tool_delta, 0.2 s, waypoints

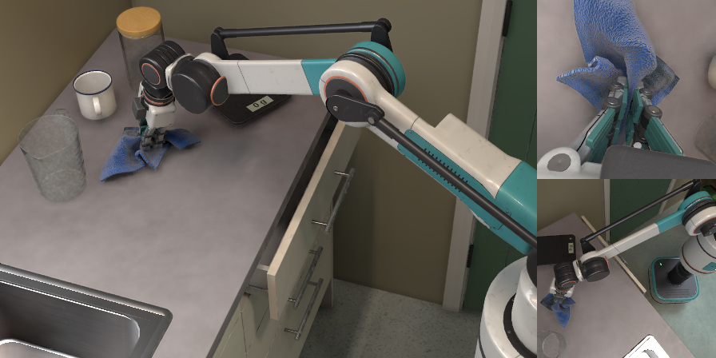R -321 1259 1445, -26 94 22, -36 -30 88, 6. Camera 2198, -4 69 72, 100 5 0

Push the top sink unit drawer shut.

R480479490500500500499
